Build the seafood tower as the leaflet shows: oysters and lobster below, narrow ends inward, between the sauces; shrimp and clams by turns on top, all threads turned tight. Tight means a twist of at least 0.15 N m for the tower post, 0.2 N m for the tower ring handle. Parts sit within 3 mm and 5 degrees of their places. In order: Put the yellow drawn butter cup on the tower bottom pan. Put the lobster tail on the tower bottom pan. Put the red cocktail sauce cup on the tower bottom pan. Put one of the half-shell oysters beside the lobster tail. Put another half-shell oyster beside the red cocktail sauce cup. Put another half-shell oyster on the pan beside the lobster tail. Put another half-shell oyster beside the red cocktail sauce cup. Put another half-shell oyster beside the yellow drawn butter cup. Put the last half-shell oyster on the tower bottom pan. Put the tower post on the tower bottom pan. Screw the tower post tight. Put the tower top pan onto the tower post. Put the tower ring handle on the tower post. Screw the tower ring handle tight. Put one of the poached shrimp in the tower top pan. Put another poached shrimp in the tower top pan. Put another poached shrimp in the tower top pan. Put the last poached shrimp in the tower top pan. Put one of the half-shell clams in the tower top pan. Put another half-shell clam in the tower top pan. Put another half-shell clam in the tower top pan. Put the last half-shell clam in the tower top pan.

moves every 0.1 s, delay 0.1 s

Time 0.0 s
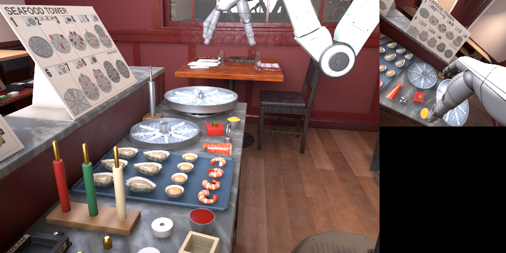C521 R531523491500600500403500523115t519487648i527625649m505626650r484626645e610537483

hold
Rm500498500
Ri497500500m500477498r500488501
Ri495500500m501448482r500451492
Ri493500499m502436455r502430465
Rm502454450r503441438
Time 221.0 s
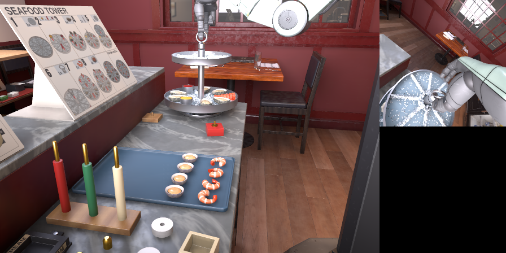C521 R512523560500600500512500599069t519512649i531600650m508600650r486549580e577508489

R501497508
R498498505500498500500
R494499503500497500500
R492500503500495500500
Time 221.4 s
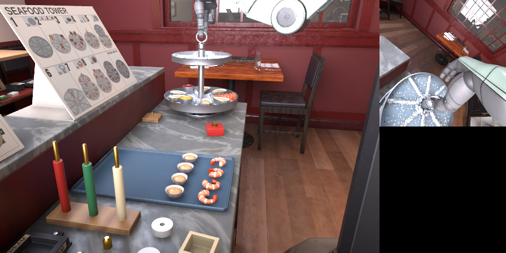C521 R511522562500600500510500599069t519512649i531600650m508600650r486549580e576506491

R491500505500494500500
R491500509500493500500
R493500512500491500500
R497499513500491501500
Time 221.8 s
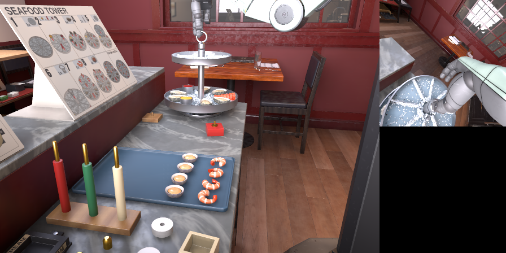C521 R508522565500600500500500600073t518508649i531600650m508600650r486549580e575505493

R502499512500492501500t502505500
R506500510500492500500t501506500
R509500506500491500500t499507500
R511500501500491500500
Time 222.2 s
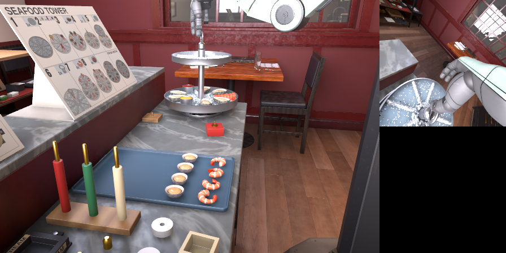C521 R508522569500600500487500599071t524510649i531600650m508600650r486549580e577505495

R512500497500491500500t494504500
R510501492500491500500t493500500
R506501488500491500500t492497500
R501502485500491500500t494494500
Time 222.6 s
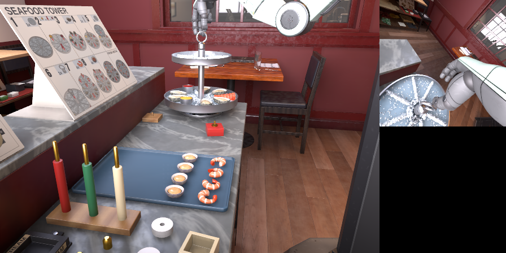C521 R511522568500600500475500597062t520519649i531600650m508600650r486549580e581508495

R496501484500491500500t497492500
R491501486500491500500t500491500
R487501489500491500500t502491500
R485500493500491500500t504493500
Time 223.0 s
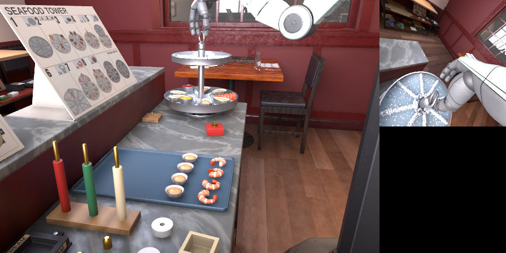C521 R509522563500600500461500592068t514513648i531600650m508600650r486549580e583511493

R484499497500491500500t506495500
R485500502500492501500t507498500
R487500506500492501500t507501500
R491500509500492500500t506504500
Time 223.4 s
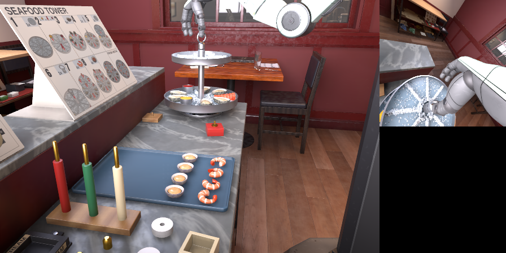C521 R503522562500600500449500586077t517505648i531600650m508600650r486549580e581509493

R495499511500492500500t505507501
R500500511500492501500t503508501
R504500510500492501500t500509501
R509500507500491500500t497509500
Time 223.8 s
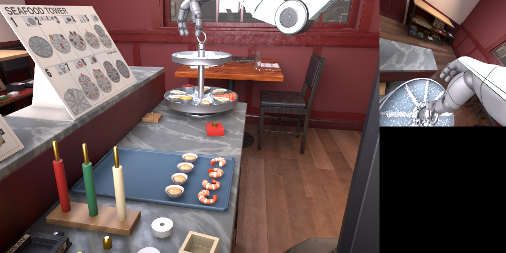C521 R501522566500600500438500579074t526507649i531600650m508600650r486549580e581507497

R512500503500491500500t494507500
R513501499500491500500t492504499
R513502494500491500500t490499500
R510502489499491500500t491495500
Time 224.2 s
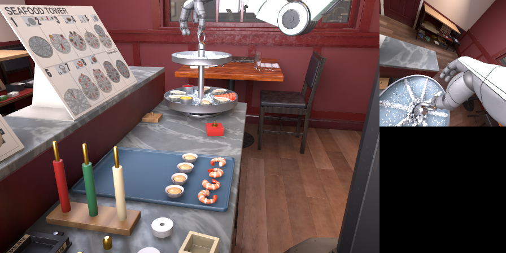C521 R504522566500600500429499570061t523520648i531600650m508600650r486549580e584508499

R505501484499491500500t495491500
R499501483500491499500t498490500
R495502483500491499500t501490500
R491501486500491500500t503492500
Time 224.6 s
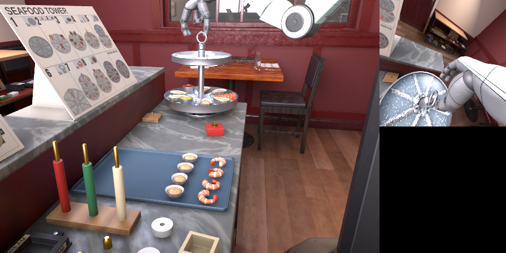C521 R506522561500600500420500559067t513515648i531600650m508600650r486549580e587510498

R488500489500492500500t505494500
R486499494500492500500t507497500
R485499498500492501500t507500501
R487499503500492501500t507504501
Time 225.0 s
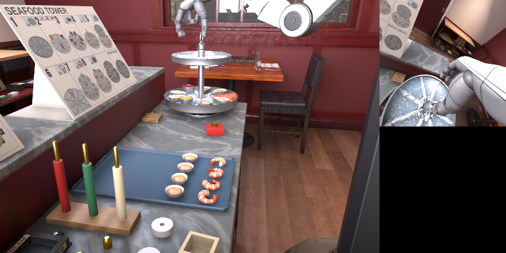C521 R501522557500600500412500548077t516504648i531600650m508600650r486549580e585509497

R490499507500492500500t506507501
R494500509500492500500t504509501
R499500510500492500500t500511500
R504500510500491500500t497510500
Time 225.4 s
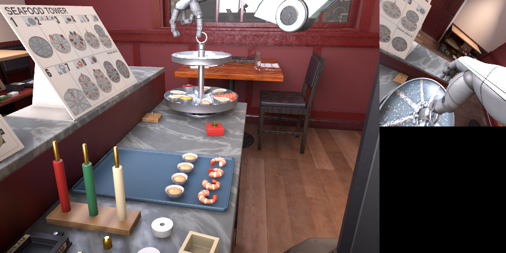C521 R497522559500600500407500536075t526506649i531600650m508600650r486549580e583506501

R508500509500491501500t494508500
R512501506500491500500t492504500
R514501503500492500500t491499500
R511501501500495500500t491495500
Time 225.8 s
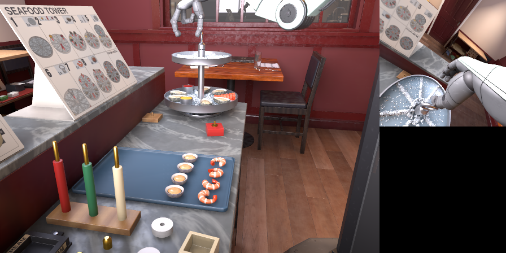C521 R499522561500600500403500524060t523521649i531600650m508600650r486549580e584504504

R506501500t494492500
R502501499t497491500
Rt499491500
Rt501491500
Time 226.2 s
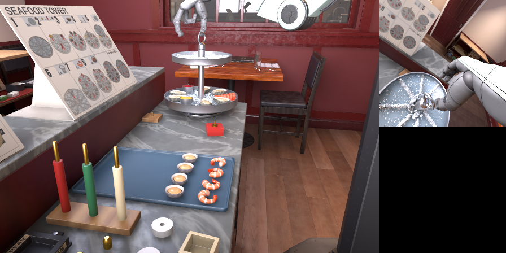C521 R501522561500600500402500521065t516516649i531600650m508600650r486549580e585504505

Rt502492499
Rt503493499
R503500497500498500500t503495500
R507500492500494500500t504496500
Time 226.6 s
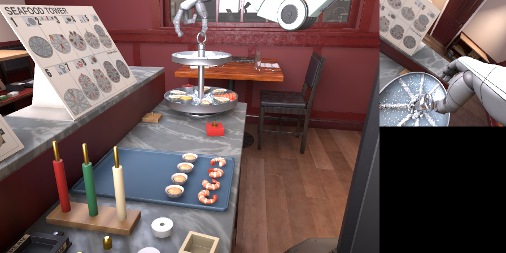C521 R501522561500600500402500520071t516510648i531600650m508600650r486549580e585505505

R508499487500492500500
R505499485500492500500t504498500
R501500484500492500500t504499501
R496500484499491500500t505500501
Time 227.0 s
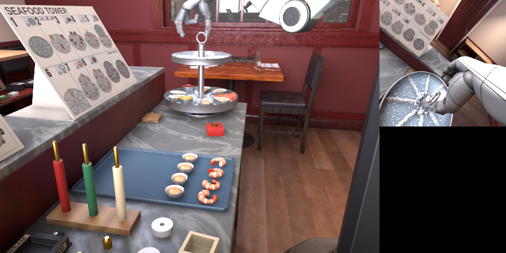C521 R504522556500600501400500509073t518508648i531600650m508600650r486549580e587506504

R492500486499491500500t505502501
R489499489500492500500
R488499493500492500500t504505500
R488500498500492500500t503506500
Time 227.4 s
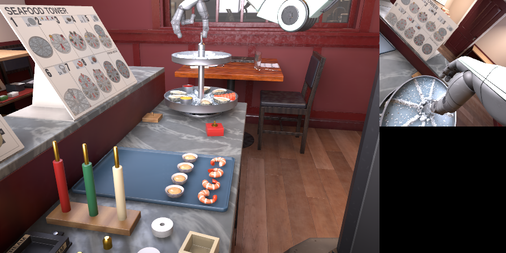C521 R500522551500600500400500495075t520506649i531600650m508600650r486549580e585505503

R489500502500492500500t501508500
R491499506500492500500t499508500
R496500509500491500500t497508500
R501500511500491501500t495506500
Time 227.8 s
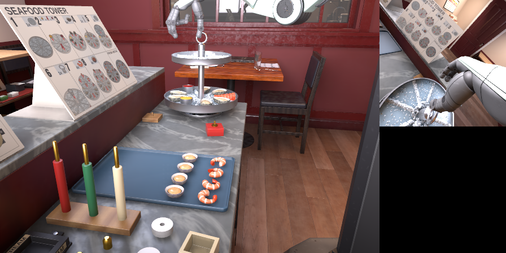C521 R496522551500600500402500482069t525512649i531600650m508600650r486549580e581500506

R506500511500492501500t494502500
R511500509500491500500t493499500
R514501505500491500500t493495500
R516501501500491500500t495492500
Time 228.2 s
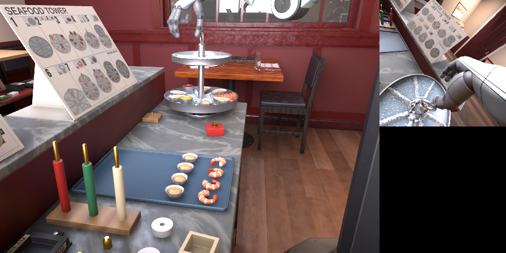C521 R498522554500600500405500469061t520520649i531600650m508600650r486549580e581497510

R516501496500491500500t497491500
R514501490500492500500t500490500
R510500487500492500500t502491500
R506500486499492499500t505493500
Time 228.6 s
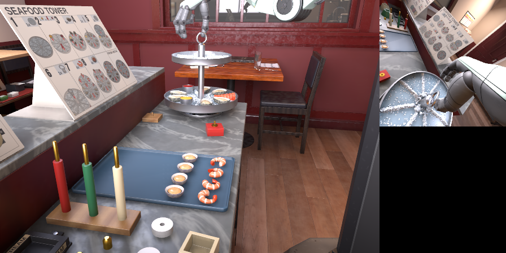C521 R504523552499600500410500457069t514512648i531600650m508600650r486549580e583498511

R503500488499494499500t506496500
R500500491500496500500t507499500
R500500494500497500500t506502500
R501499498500498500500t506504501
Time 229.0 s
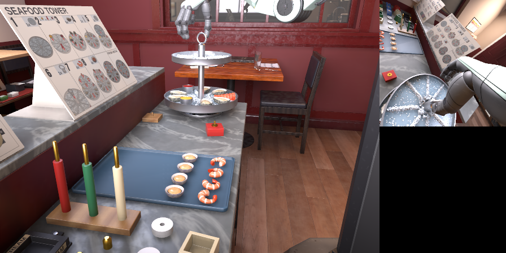C521 R505523548500600500414500449076t517506648i531600650m508600650r486549580e583499510

R503498503500497500500t502502501i500496500m500497500
R505498506500495500500i500492500m500493500
R507498509500493500500t499501500i500490500m500490500
R509498511500492500500t499500500i500489500m500489500
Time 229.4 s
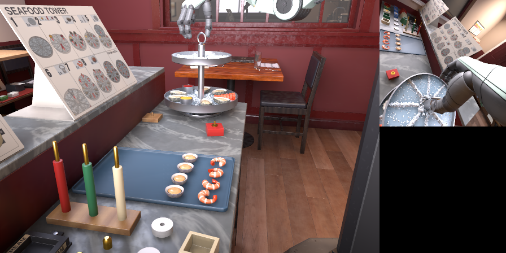C521 R507522549500600500418500443068t520508649i531595650m508596650r486549580e583497511

R509497512500492500500t499504500i499500500m500500499
R508498510500493500500t500511500i499499500m500499499r500500498
R506498507500495500500t500503500i500498500m500497500r500499500
R504499505500496499500t500503500m500496501r500500501
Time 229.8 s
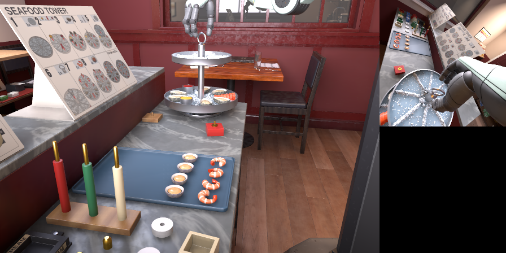C521 R510521554499600500425499434057t520514649i530590650m508590649r486549579e583493516

R503499503t500503500m500496501r500500501
R501499501500499500500t500508500i500499500
Rt500510500m500499500
Rt500506500
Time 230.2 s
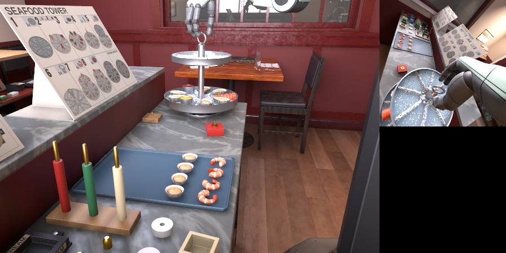C521 R511521555500600500427500432048t520519649i531586650m508586650r486548580e582491517

Rt500506500
Rt500505499i500497500m500497499r500500499
Rt500501500i500499500m500500499r501500500
Rt499501500m500501500r500500501
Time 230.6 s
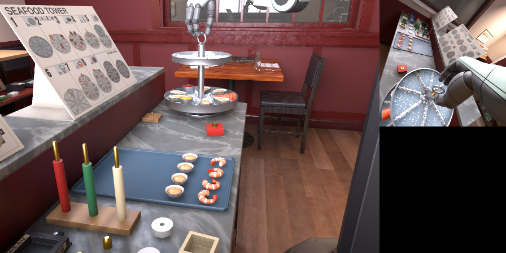C521 R511521555500600500427500432038t520527649i531585650m508584649r486548579e582491517

Ri500501500r500500501
R500502500500499500500
R500507500500497500500
R500513499500495500500
R500518499500494500500
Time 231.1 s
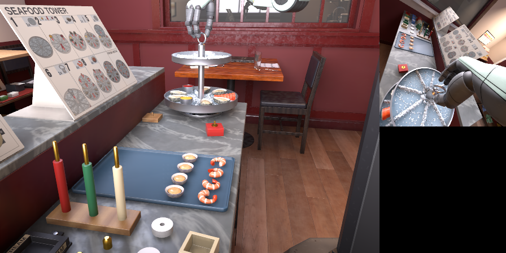C521 R511523555500600500429500430040t519527649i531585650m508586650r487548580e582491517

R501519500500495500500
R501516500
R500512500
R500507499
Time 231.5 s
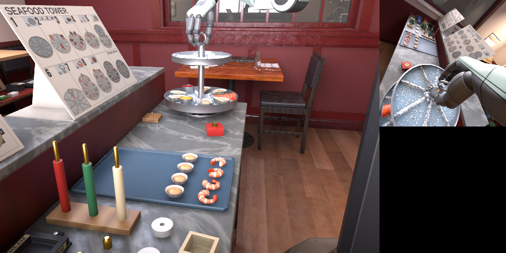C521 R511531555500600500433500426040t519527649i531585650m508586650r487548580e582491517

R500503499t500504500i500497500m500497500
R500501500t500506500i500496500m500495500
Ri500496500m500495500
Rt500505500i500496500m500495500
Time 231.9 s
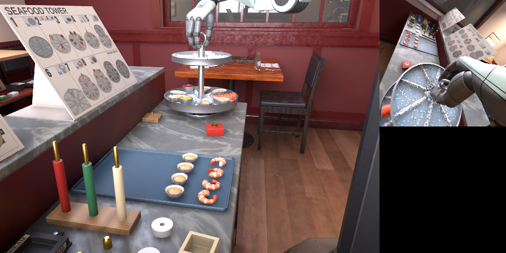C521 R511532555500600500433500426032t519531649i531582650m508582650r487548580e582492517

Rt500505500i500496500m500495500
Rt500505500i500496500m500495500
Rt500499500i500496500m500495500
Ri500496500m500495500
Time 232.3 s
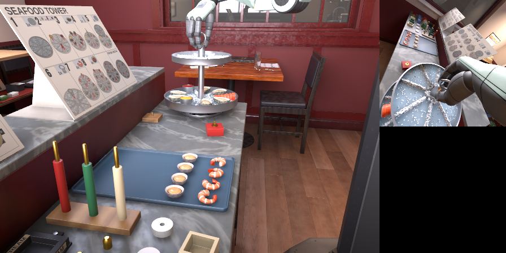C521 R511532555500600500433500426023t519535649i531577650m508576650r487548580e582491517

Ri500496500m500499500
Ri500495500m500501500
Rt500503499i499500500m500499499
Rt501513497i499496499m500494498r500500498
Rt502521494i499492497m499490496r500500496
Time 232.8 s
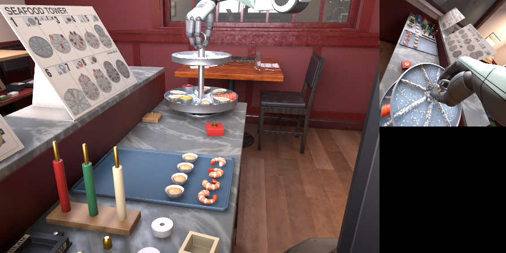C521 R511532555500600500433500426022t519533649i530574650m508575650r487548580e582491517

Ri499491497
R500499499500504500500i499491497m499490497r500500496
R500499499500512500500r500500497
R500499500500520500500r500500497
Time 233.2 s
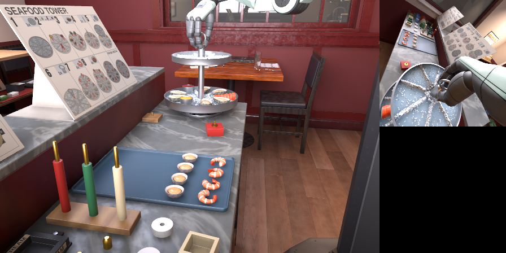C521 R511532555500600500430500429018t519536648i531573650m507573650r487549575e583492516

R500499500500528500500r500501497
R500500499500533500500
R500500499501534500500t502521494i498490497m500490496r500501497
R500500499501533500500t502524493i498489496m500489495r500501497
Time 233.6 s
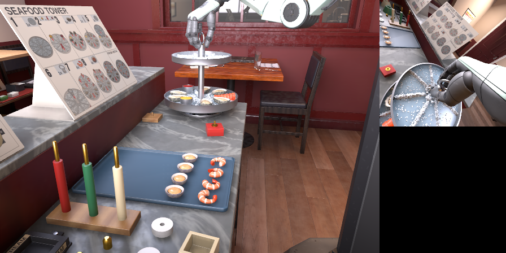C521 R511532555500600500406500466018t519536648i531573650m507573650r487549572e589503510

R500500499500533500500t503526491i498488495m500488494r500501497
R500499500500534500500r500501498
R500499500500534500500i498488496r500501498
R500499499500533500500
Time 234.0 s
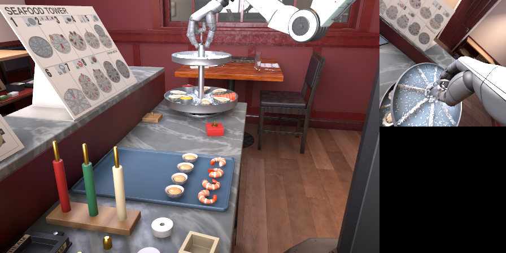C521 R511532555500600500401500517018t519536648i531573649m508573650r487551568e594513500

R499499499500533500500
R499499500500534500500
R499499500501534500500
R499499500501534499500
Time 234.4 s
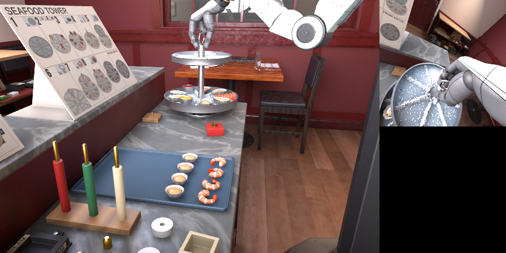C521 R511532555499600499422500563018t517536648i531572649m508574650r487551567e594518491

R500499500500534499500
R500499500500530500500t508525492m499485494
R500499500500524500500
R501499500500516499500t511525492i498491497m499484493
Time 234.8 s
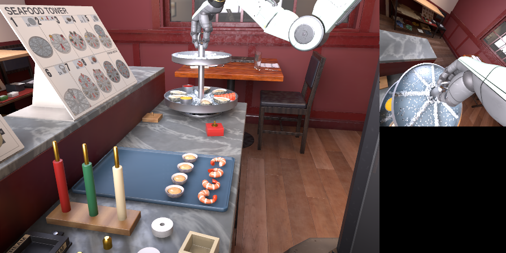C521 R511533555499600500459500591017t513537648i531570649m509575650r487551567e590518486

R501498500500508499500
Rt513525492
hold
hold
Rt514525492i497491496m498484493
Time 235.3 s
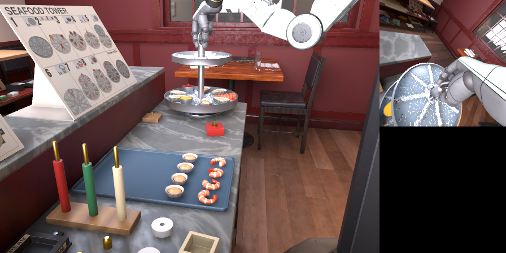C521 R511533555500600500469500595016t514537648i532570649m509574650r487551567e588517485

hold
R501497501
Rt515526491m500486493
hold
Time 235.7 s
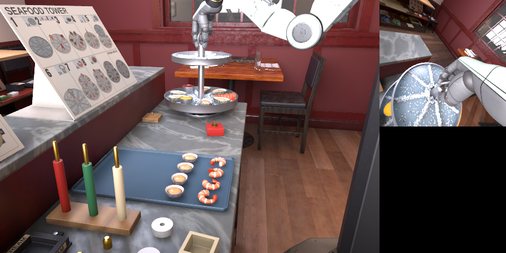C521 R511533555500600500469500595016t516537648i531571649m508573650r487551567e588517485

hold
R500497500
hold
R500497500500503500500t514526491i497488496
R500496500500506500500
R500497500500509500500
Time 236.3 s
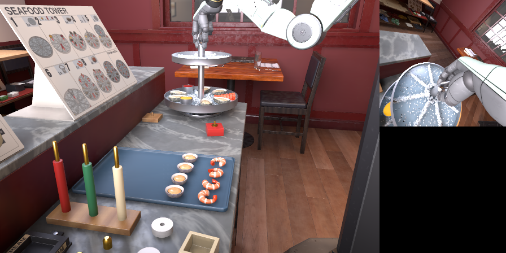C521 R511533555500600500471500596016t516537648i532572649m508573650r487551567e587517485

R500497500500511500500
R500497500500510500500
R500497500500507500500
R501496500500504500500
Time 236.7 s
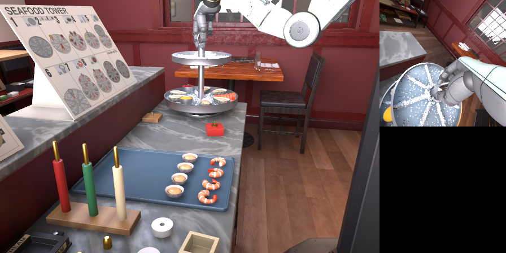C521 R511533555500600500483500599016t519536648i531571649m508573650r487551567e585515485

hold
hold
Rt506514496i498495498m499493497
Rt500501500i500501500m500499500
R501497500t500499500m500501500
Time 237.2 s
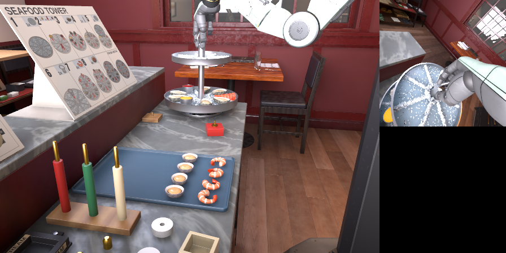C521 R511532555500600500485500599017t519536648i531571649m508573650r487551567e585515485

hold
R501498499500501500500t501500499i500500499m500501499
Ri500501500
R500500500t500497500i500505500m500505500r500500501
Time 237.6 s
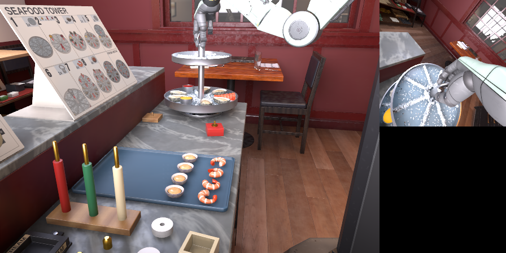C521 R511532555500600500486500599022t519533648i532574649m508575650r487551567e584515485

Rt500493500i500510500m500510500r500498506
Ri499510500
Rt500497500i499506500m500504500r500499506
Rt500501500r500499507
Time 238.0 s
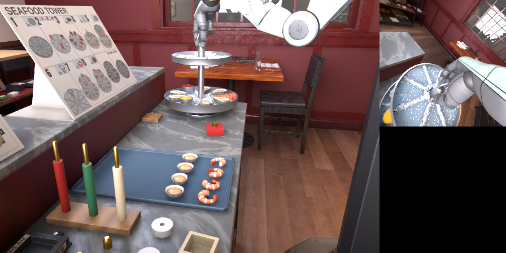C521 R511532555500600500486500599038t519527648i531583649m508585650r487549573e584515485

Rm500499500
Rr500499504
hold
hold
hold
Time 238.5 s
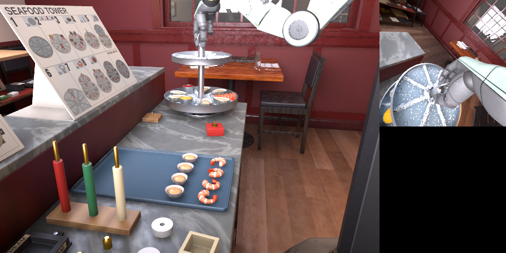C521 R511532555500600500486500599037t519528648i531584649m508584650r487548579e584515485

hold
R500501499
R500502499
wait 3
R500497500
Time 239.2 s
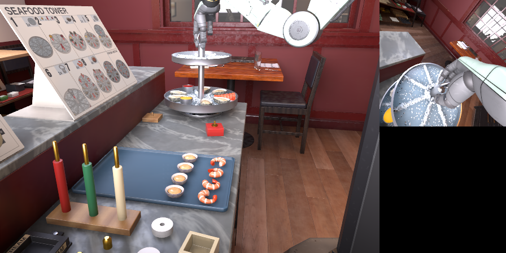C521 R511532555500600500486500599037t519528648i531584649m508584650r487548579e584515485

R500492500
R500484500
R500476500
R500471500
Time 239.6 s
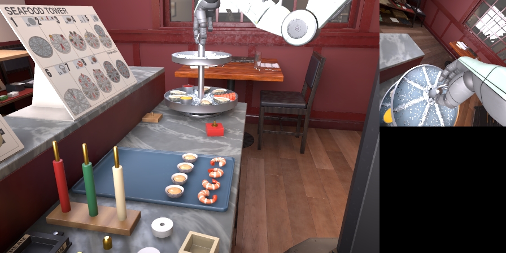C521 R511527555500600500486500599037t519528648i531584649m508584650r487548579e583514486

R501471500
R500476500
R500483500
R500491500
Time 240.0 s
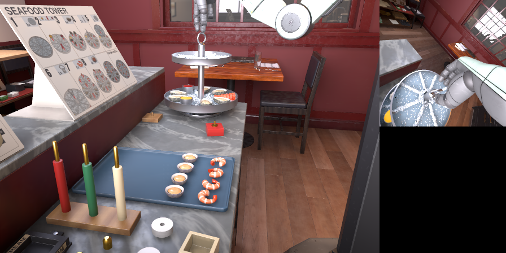C521 R511516555500600500486500599037t519528648i531584649m508584650r487548579e579510488

hold
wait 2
Rt500496501i499506502m499495498
Rt500483502i496516503m498480484
Rt501473502i495528502m499469461
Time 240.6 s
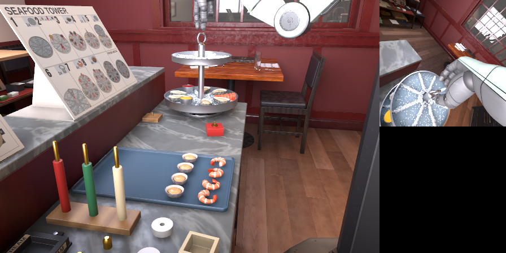C521 R511515555500600500486500599039t519526649i530588651m508581648r487548579e578509489

Rt501465498i493529498m500478455
Rt500475497i493520497m501491464
Rt500485497i494513496m501499478
Rm501499489
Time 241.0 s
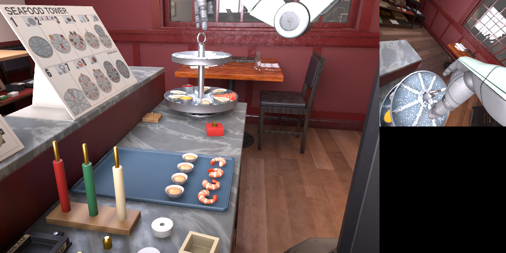C521 R511515555500600500486500599078t520490648i522620650m507553598r487548579e578509489

hold
Ri500501500
hold
hold
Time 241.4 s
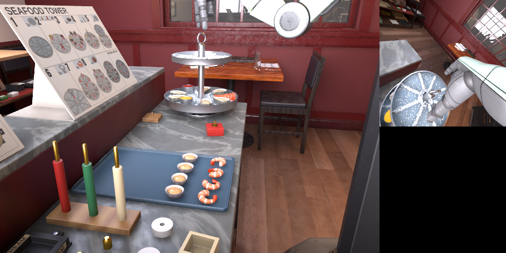C521 R511515555500600500486500599083t520487647i520625648m508552590r487548579e578509489

hold
R499499496500499500500t500502501i500493502
R498498492500496500500t500505501i500490501
R496500483500492500500t500508501i500488501
R494503475500489500500t500510501i500490500
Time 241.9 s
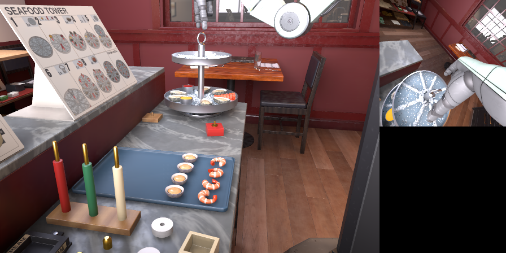C521 R511514553500600500484500599078t520488648i520618650m508552590r487548579e578509488

R492508466501485500500t500510500i500490500
R491511460501482500500i500490500
R492514457500481500500t500505499i500489500
R493515456500482501500t499503498i499489500
